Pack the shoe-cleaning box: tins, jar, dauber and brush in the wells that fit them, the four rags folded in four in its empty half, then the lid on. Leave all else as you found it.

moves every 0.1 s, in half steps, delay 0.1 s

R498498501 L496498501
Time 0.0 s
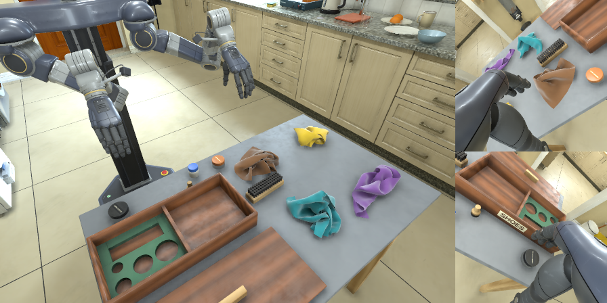C540 R415616403500600500553500415096t515488623i521606624m504606625r487607622l472604602e383618476 L502606463500600500446500584096t515512623i521394624m504394625r487393622l472396602e477606542

B503502500
B509508500
B518516500
R504502499 B527524500
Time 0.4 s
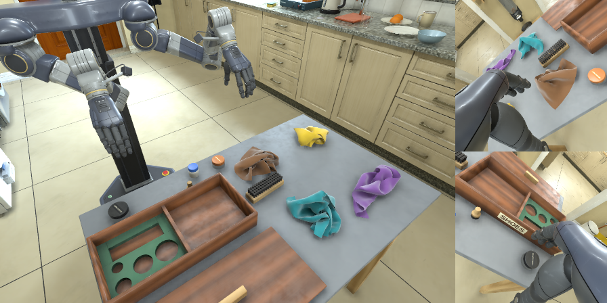C540 R417616402500600500553500415096t515488623i521606624m504606625r487607622l472604602e385617475 L504605462500600500446500584096t515512623i521394624m504394625r487393622l472396602e479606541

B534530500
B539535500
L500500500 B544539500
B546541500
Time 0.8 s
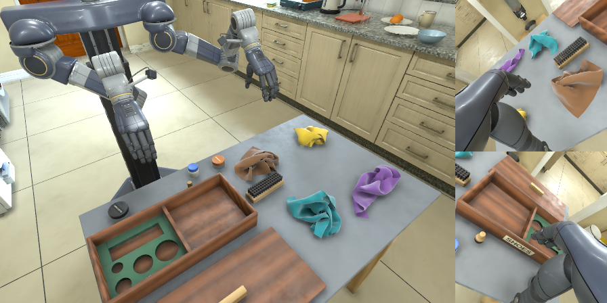C540 R442616395500600500553500415096t515488623i521606624m504606625r487607622l472604602e410618468 L529606455500600500446500584096t515512623i521394624m504394625r487393622l472396602e504606534

B547542500
B546541500
B543538500
B538534500
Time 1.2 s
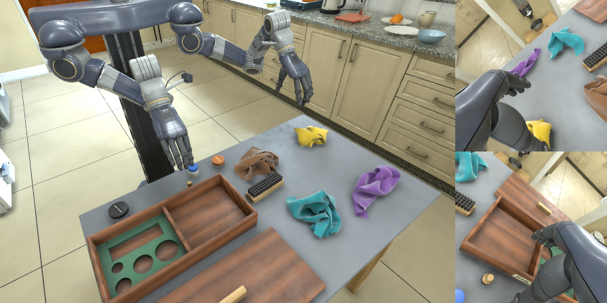C540 R469616387499600500553500415096t515488623i521606624m504606625r487607622l472604602e436618461 L556606448500600500446500584096t515512623i521394624m504394625r487393622l472396602e530606527

B533529500
B525522500
B517515500
B508507500
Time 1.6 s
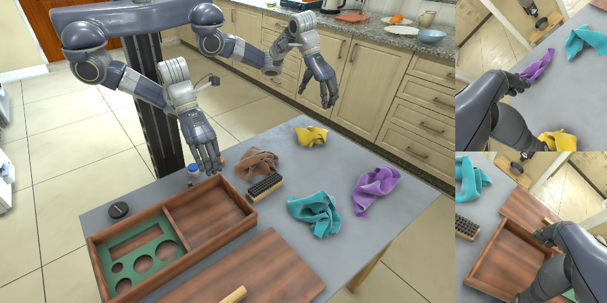C540 R483616383499600500553501415096t515488623i521606624m504606625r487607622l472604602e449618457 L570606444499600500446500584096t515512623i521394624m504394625r487393622l472396602e543606523

hold
hold
hold
hold
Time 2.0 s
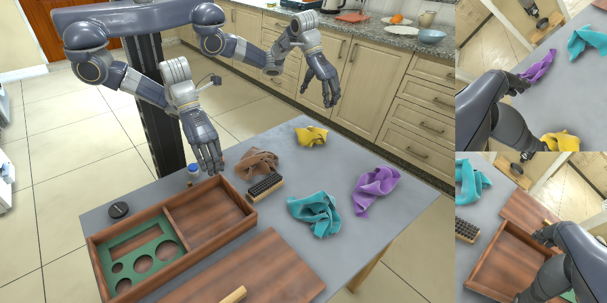C540 R483616383500600500553500415096t515488623i521606624m504606625r487607622l472604602e452618456 L570605444500600500446500584096t515512623i521394624m504394625r487393622l472396602e546606522

hold
hold
hold
hold
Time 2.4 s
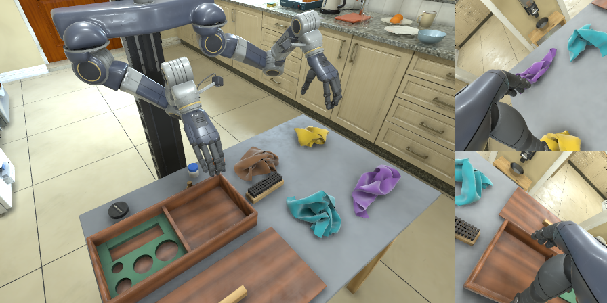C540 R484616383500600500553500415096t515488623i521606624m504606625r487607622l472604602e452618456 L571606443500600500446500584096t515512623i521394624m504394625r487393622l472396602e546606522

hold
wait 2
Ri501500500r500487501l500497502
Ri502500500m501500500r500460494l502476507
Ri502500500m502500500r502440468l506444494
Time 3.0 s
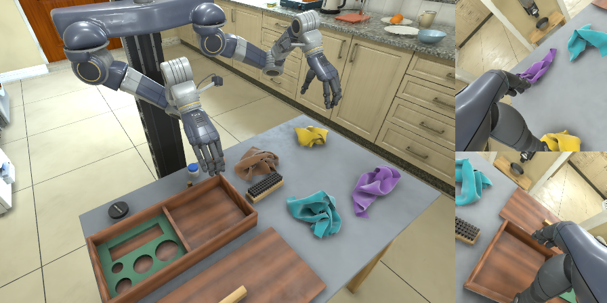C540 R484616383500600500553500415096t515488623i521606624m504606625r487603622l472604603e452618456 L571606443500600500446500584096t515512623i521394624m504394625r487393622l472396602e546606522

Rm502500500r503452451l507441464
Rr502479456l504465454
Rr501496477l501494469
Rl500501487
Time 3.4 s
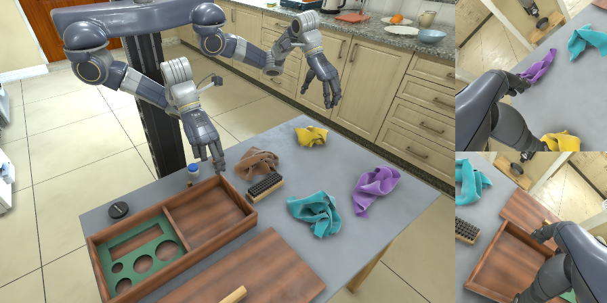C540 R484616383500600500553500415096t515488623i523606624m506606625r490540575l479537573e452618456 L571606443500600500446500584096t515512623i521394624m504394625r487393622l472396602e546606522

Rt500501501i500497501m500498500r500500497l501501495
R498508520t500510501i500487501m500490500
R500522544t500513501i500486501m500488500
R503530558t500508501m500488500
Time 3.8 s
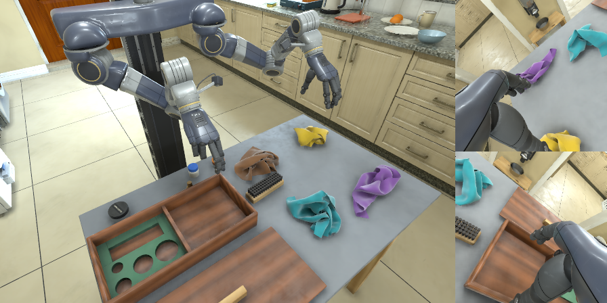C540 R484618386500600500553500415088t515494624i523596626m506600625r490540566l479539560e449620460 L571606443500600500446500584096t515512623i521394624m504394625r487393622l472396602e546606522

R503530560t500506500i501497500m500495500
R501530559t500503500i501500500m500499500
R501532559t500512500i500496500m500497500r500500498l500500499
R503532560t500503500i500499500m500498500r500501500l500500499
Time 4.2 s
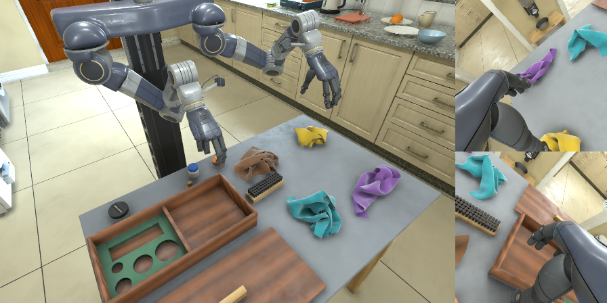C540 R485625399500600500553500415074t515503624i524591626m506592625r490540566l479539560e439628467 L571606443500600500446500584096t515512623i521394624m504394625r487393622l472396602e546606522

R503530560t500499500r500500501l500499500
R503530558i500502500r500500501l500500501e456520527
R503530558
R503530560
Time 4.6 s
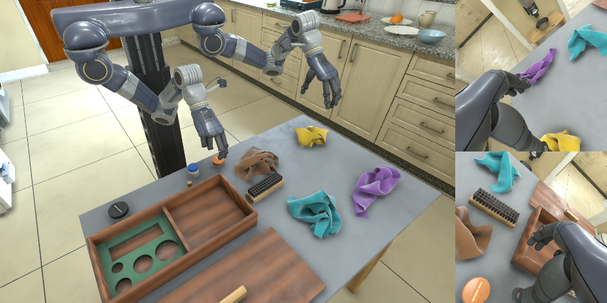C540 R486631410500600500553500415070t515505624i524590626m506590625r490540566l479539560e431632472 L571606443500600500446500584096t515512623i521394624m504394625r487393622l472396602e546606522

R503530560t500499500
R501520542
hold
hold
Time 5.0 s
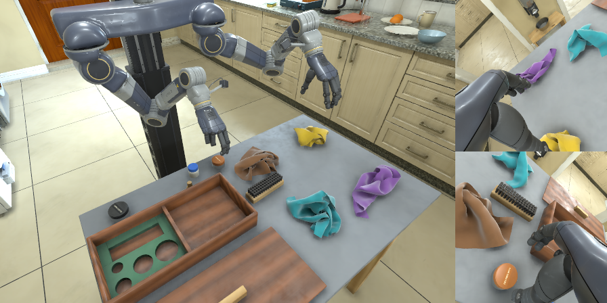C540 R487637422500600500553500415072t515503624i524590626m506590625r490540566l479539560e422636474 L571606443500600500446500584096t515512623i521394624m504394625r487393622l472396602e546606522

R498500501
hold
R496504501
R496518499e484514484
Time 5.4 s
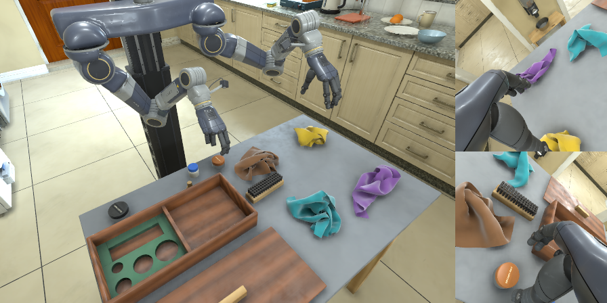C540 R487638422500600500553500415072t515503624i524590626m506590625r490540566l479539560e421637474 L571606443500600500446500584096t515512623i521394624m504394625r487393622l472396602e546606522

R496530499e475524468
R496536499e471526463
R496536499e470522468
R496536501e470518474
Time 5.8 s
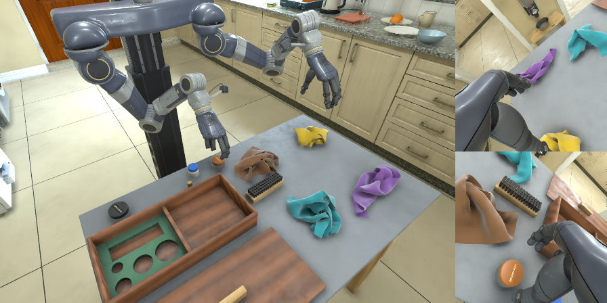C540 R487643422499600500553500415072t515503624i524590626m506590625r490540566l479539560e417641469 L571606443500600500446500584096t515512623i521394624m504394625r487393622l472396602e546606522

R496536501e472516474
R497532499e475514475
R497528499
R498528501
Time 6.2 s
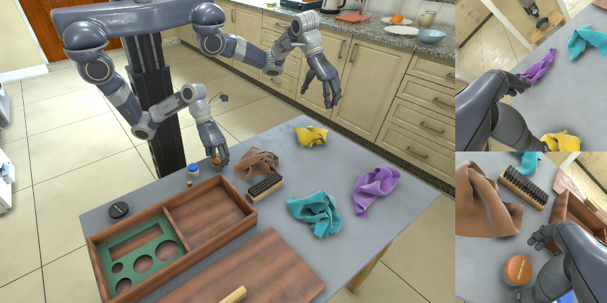C540 R487651422500600500553500415072t515503624i524590626m506590625r490540566l479539560e411644463 L571606443500600500446500584096t515512623i521394624m504394625r487393622l472396602e546606522

R496526501
hold
R498502501
hold
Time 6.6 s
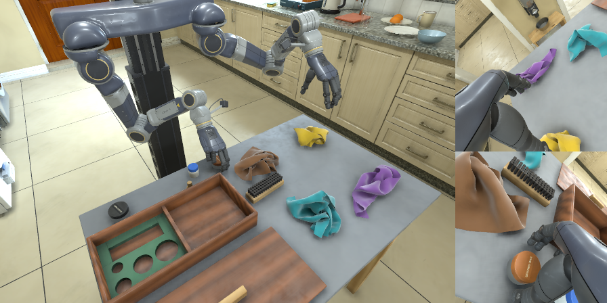C540 R487657422500600500553500416072t515503624i524590626m506590625r490540566l479539560e407646461 L571606443500600500446500584096t515512623i521394624m504394625r487393622l472396602e546606522

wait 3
R496498501
hold
R496498501
hold
hold
Rt500501500i500499500m500498500
Rt500510500i500491500m500490500
Rt500512500i500489500m500488500
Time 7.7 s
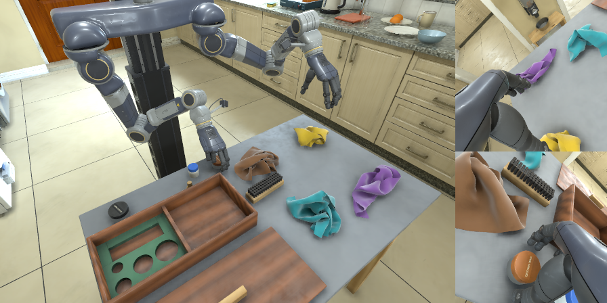C540 R486656422500600500553500415072t515503624i524590626m506590625r490540566l479539560e407646461 L571606443500600500446500584096t515512623i521394624m504394625r487393622l472396602e546606522

Rt500511500i500489500m500488500
Rt500510500i500490500m500495500
Rt500502500i500495500m500495500
Rt500498500i500499500m500499500
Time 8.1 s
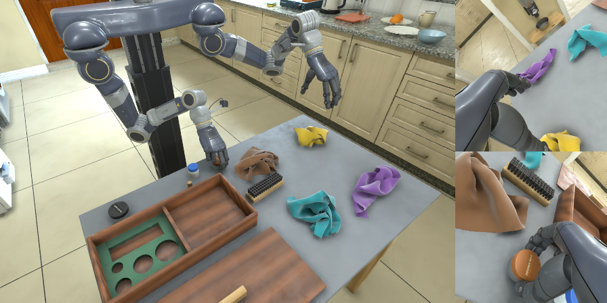C540 R486656422500600500553500415045t515517625i524577626m506576625r490540566l479539560e407646461 L571606443500600500446500584096t515512623i521394624m504394625r487393622l472396602e546606522

Rt500505499i499496499m500497499r500500499l500500499
Rt501513498i499493499m500494498r500500497l501500497
Rt501517497i499491498m500493498
Rr500500497l501501497
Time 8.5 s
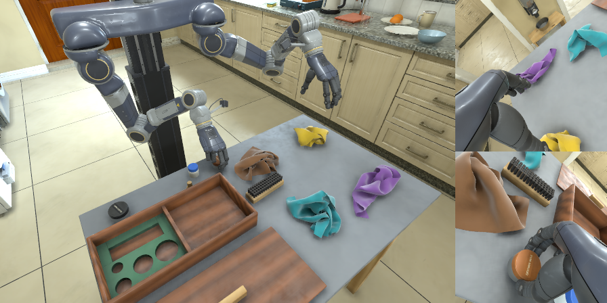C540 R486656422500600500553500415041t515518624i524575625m506573625r490540563l479539557e407646461 L571606443500600500446500584096t515512623i521394624m504394625r487393622l472396602e546606522

Rt501517497i499489498m500491498r500500497
Rr500500497l500500498
Rm500492498r500500497l500500498
Rr500500497l500500498
hold
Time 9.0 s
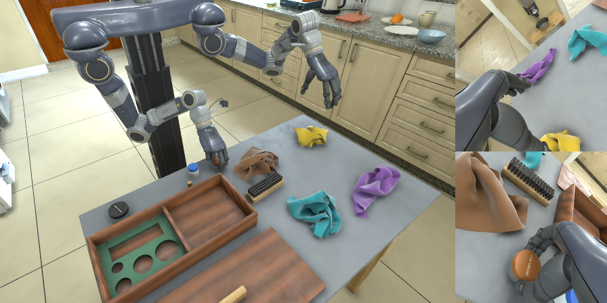C540 R486656422500600500553500415041t515518624i524574625m506572625r490540560l479540555e407646461 L571606443500600500446500584096t515512623i521394624m504394625r487393622l472396602e546606522

R495482497r500501498l500501498
R494460494
R492448490
R490448484t502518497r500501499l500501499
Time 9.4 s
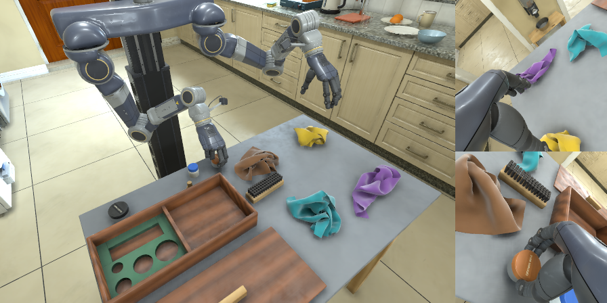C540 R486652422500600500553500415041t515517624i524574625m506572625r490541558l478541552e409645462 L571606443500600500446500584096t515512623i521394624m504394625r487393622l472396602e546606522

R485448473
R479448463
R474452454t501514498i499492499m500494499r499501499l500500499
R471458444t501512498i499493499m500495499
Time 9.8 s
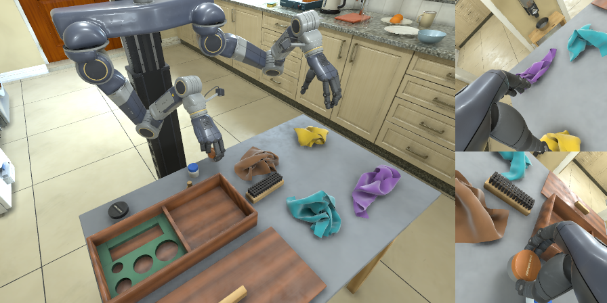C540 R483641416500600500553500415041t515517624i524574625m506572625r490542557l478542551e418642463 L571606443500600500446500584096t515512623i521394624m504394625r487393622l472396602e546606522

R468470437r500501499
R464482432t501513498e529490486
R460490427t501515497i499492498m500494498
R459494423t501517497i499491498m500493498
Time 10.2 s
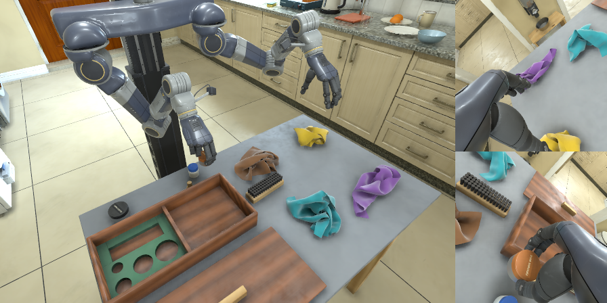C540 R477634402500600500553500415041t515517624i524574625m506573625r490543556l478542551e425639460 L571606443500600500446500584096t515512623i521394624m504394625r487393622l472396602e546606522

R459498421t502518497i499490499m500492498
R459500421
R459498421
R459498421t501517497i499490498
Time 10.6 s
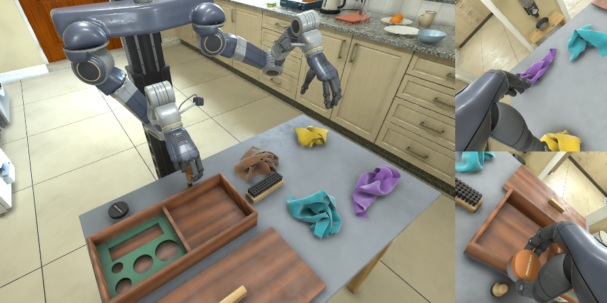C540 R467633382500600500554501416041t515518624i524574626m506573625r490543556l478542551e432637450 L571606443500600500446500584096t515512623i521394624m504394625r487393622l472396602e546606522

R460500420t501515497i499491498m500493498e529482454
R460500420i499492498m500494498e528480452
R459498421t501514497e522478446
R457498422t501516497e516478442
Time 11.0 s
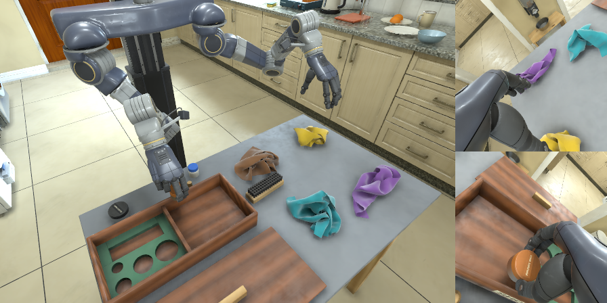C540 R460634366500600501554501416041t515517624i524574626m506572625r490543556l478542551e437633442 L571606443500600500446500584096t515512623i521394624m504394625r487393622l472396602e546606522

R459500421t501518497i499491498m500493498e514478440
R459500421
R462500424
R463502428
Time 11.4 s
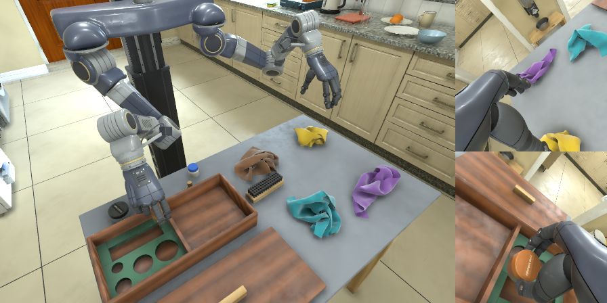C540 R450634346500600501554501416041t515518624i524574625m506572625r490543556l478542551e440627425 L571606443500600500446500584096t515512623i521394624m504394625r487393622l472396602e546606522

R466510438
R471516446
R477520457
R480524467
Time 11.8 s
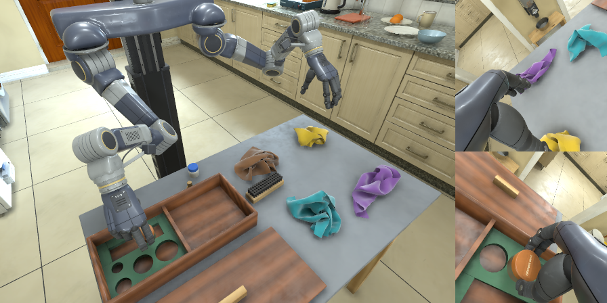C540 R444636333499600501554501416041t515518624i524574625m506572625r490543556l478542551e439624417 L571606443500600500446500584096t515512623i521394624m504394625r487393622l472396602e546606522

R485526475t502517497
R491526486t501512498i499493499m500495498
R494524494
R496522499m500495499e500504506
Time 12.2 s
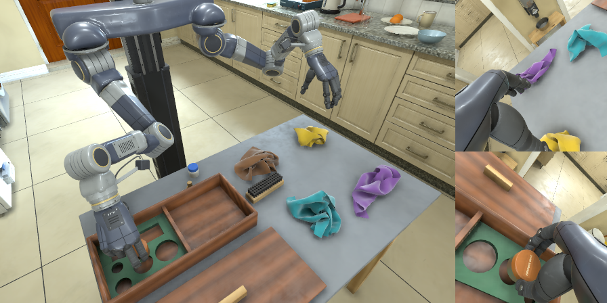C540 R441642327500600500553500415041t515517624i524574625m506573625r490543556l478542551e436625415 L571606443500600500446500584096t515512623i521394624m504394625r487393622l472396602e546606522

R499516503t501514498i499492499m500494499
Rt501516497m500493498
Rt501512499i499493499m500494499
Rt501512498
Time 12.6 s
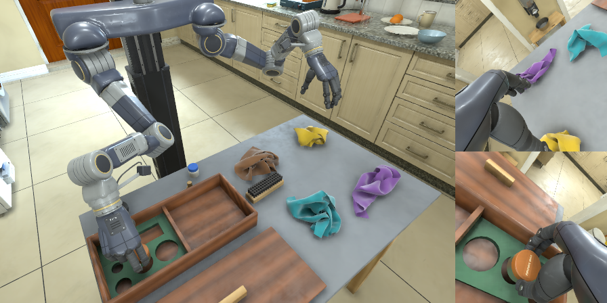C540 R441645327500600500553500415041t515517624i524574626m506573625r490543556l478542551e436626416 L571606443500600500446500584096t515512623i521394624m504394625r487393622l472396602e546606522

hold
R496504499m500495498
R497512499
R498516501
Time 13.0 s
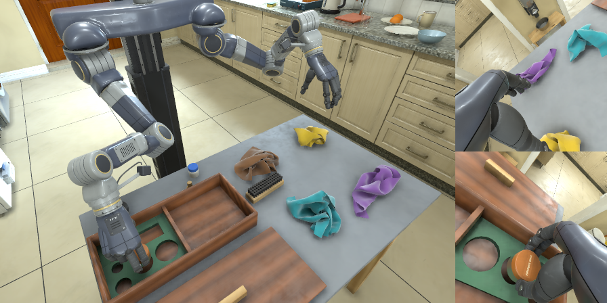C540 R441646327500600500553500415041t515517624i524574626m506573625r490543556l478542551e436626416 L571606443500600500446500584096t515512623i521394624m504394625r487393622l472396602e546606522

R498516501
R498514501
R498512501
R498512501
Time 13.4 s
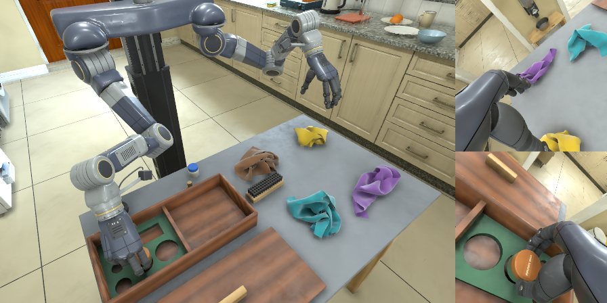C540 R441649327500600500553500415041t515517624i524574626m506573625r490543556l478542551e435627417 L571606443500600500446500584096t515512623i521394624m504394625r487393622l472396602e546606522

R498512501
R498510501t501514498i499492499m500494499
R496510501t502516497i499491498m500493498
R496508501t501512498i499493498m500495498
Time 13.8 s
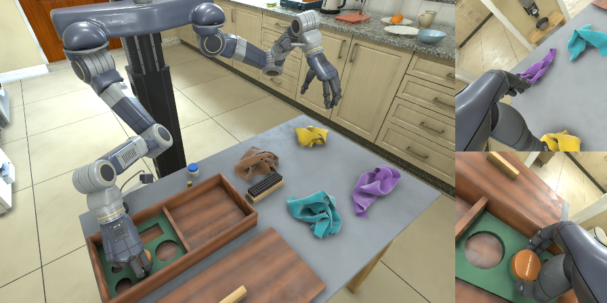C540 R441652327500600500553500415041t515517624i524574626m506573625r490543556l478542551e435628418 L571606443500600500446500584096t515512623i521394624m504394625r487393622l472396602e546606522

hold
Rt501513498i499493499
Rt501515498i499492499m500494499
hold
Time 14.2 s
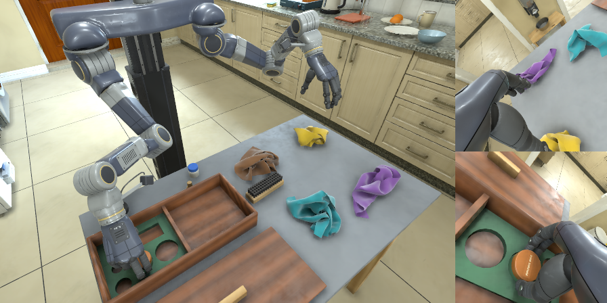C540 R441653327500600500553500415041t515517624i524574625m506573625r490543556l478542551e434629418 L571606443500600500446500584096t515512623i521394624m504394625r487393622l472396602e546606522

Rt501507499i500496499m500497499
Rt500499500i500500499m500500499
Rt500498500i500502500m500502500
Rt500497500i500503500m500503500
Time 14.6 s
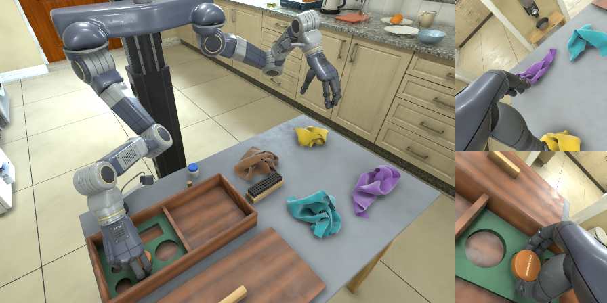C540 R441653327500600500553500415043t515516624i524575625m506573625r490543556l478542551e434629418 L571606443500600500446500584096t515512623i521394624m504394625r487393622l472396602e546606522

Rt500496500i500504500m500504500
Rt500495500i500507500m500508500r500498502l500499501
Rr500498506l501498505
Rr500500505l501499504
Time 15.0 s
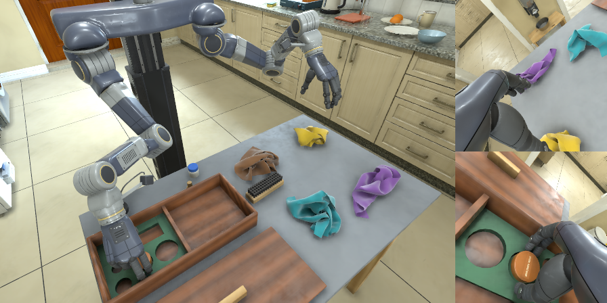C540 R441653327500600500553500415055t515511624i524581625m506580625r490541557l478541551e434629418 L571606443500600500446500584096t515512623i521394624m504394625r487393622l472396602e546606522

Rr500500503l500500504
Rm500502500r500500502l500499504
Rm500502501
Rm500503501r500500502l501499503
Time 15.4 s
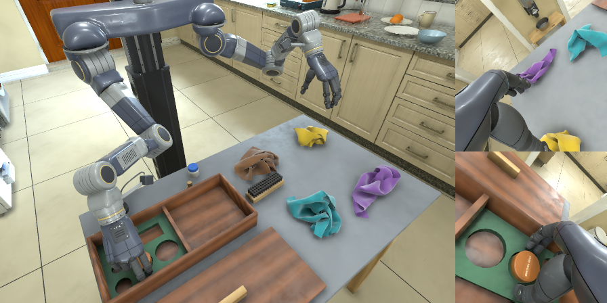C540 R441653327500600500553500415058t515510624i524583625m506582625r490541562l478540557e434629418 L571606443500600500446500584096t515512623i521394624m504394625r487393622l472396602e546606522

Rr500500502
Rr500500502
Rr500500502
R498486501
R498466501r500499501
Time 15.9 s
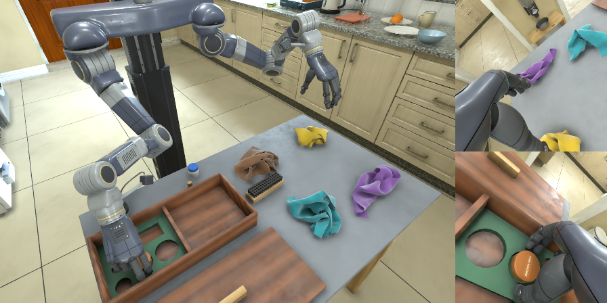C540 R441652327500600500553500415059t515510624i524583625m506584626r490541565l479539560e434629418 L571606443500600500446500584096t515512623i521394624m504394625r487393622l472396602e546606522

R498456501m500500499
R496456501
R496456501m500499500
R496456501
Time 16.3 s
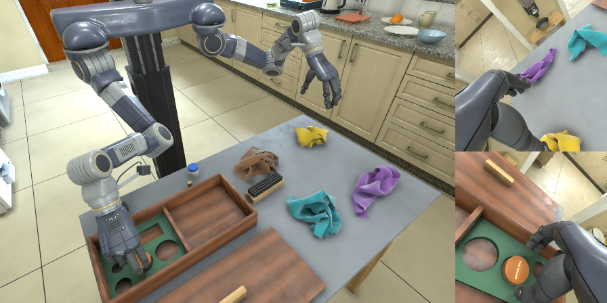C540 R441644327500600500553500415059t515510624i524583625m506584625r490540566l479539560e436626416 L571606443500600500446500584096t515512623i521394624m504394625r487393622l472396602e546606522

R496470501
R498486501
hold
hold
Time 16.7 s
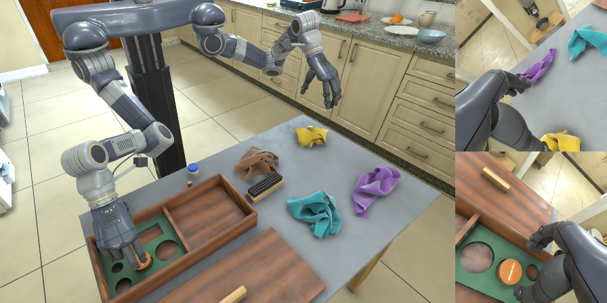C540 R441638327500600500553500415059t515510624i524583625m506584625r490540566l479539560e437623413 L571606443500600500446500584096t515512623i521394624m504394625r487393622l472396602e546606522

R479490526t500499500i499502500m500501500e504502511
R461482553t500490500i499510500m500510500
R452484565t500489500i500512500m500512500
R450490565
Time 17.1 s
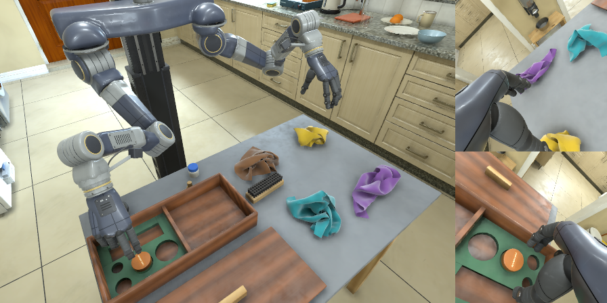C540 R436636334500600500553500415071t515504625i523590625m506590626r490540566l479539560e437625416 L571606443500600500446500584096t515512623i521394624m504394625r487393622l472396602e545606522

R450496565i500503500
R453500567e487522525
R451502567t500499500e487522525
R451500567e482522523
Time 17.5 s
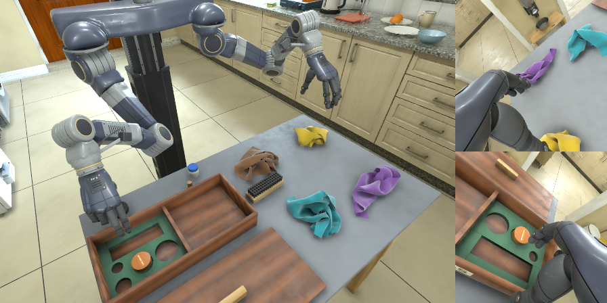C540 R425635349500600499553500415082t515499624i524595625m506595625r490540566l479539560e434631422 L571606443500600500446500584096t515512623i521394624m504394625r487393622l472396602e545606522

R453502562e480522523
R458506556
R465510548
R472514537
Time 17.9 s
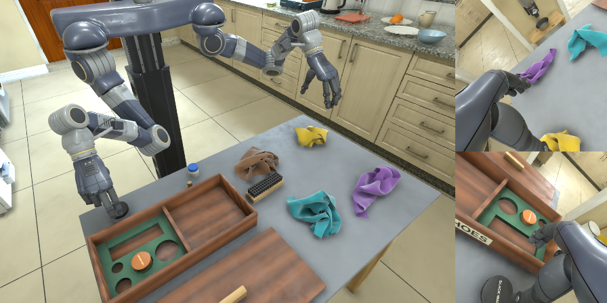C540 R415636363500600499553500415082t515498624i524595625m506595625r490540566l479539560e428637429 L571606443500600500446500584096t515512623i521394624m504394625r487393622l472396602e546606522

R478518529
R484520520
R489522512
R494524508
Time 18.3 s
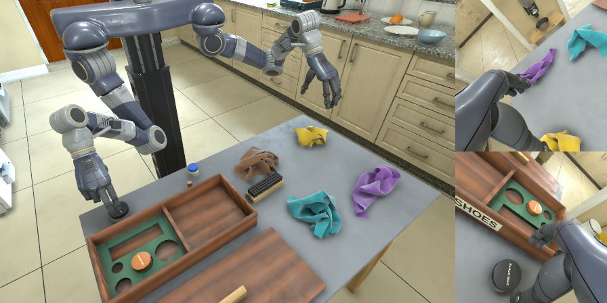C540 R412640368500600500553500415082t515498624i524595625m506595625r490540566l479539560e424640434 L571606443500600500446500584096t515512623i521394624m504394625r487393622l472396602e546606522

R495524504
R496522501e490506520
R498512501
R498504501
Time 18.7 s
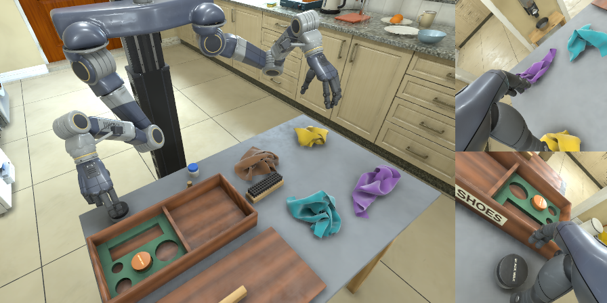C540 R412645368500600500553500416082t515498624i524595625m506595625r490540566l479539560e421643440 L571606443500600500446500584096t515512623i521394624m504394625r487393622l472396602e546606522

hold
hold
R498512501
R498526501
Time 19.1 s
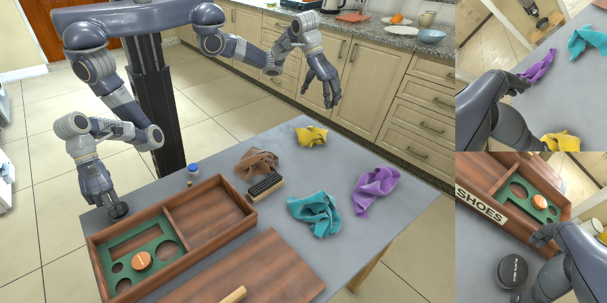C540 R411646368500600500553500415082t515498624i524595625m506595625r490540566l479539560e421643440 L571606443500600500446500584096t515512623i521394624m504394625r487393622l472396602e546606522

R497530503
R497530503
R499530503
R498528501e481506525
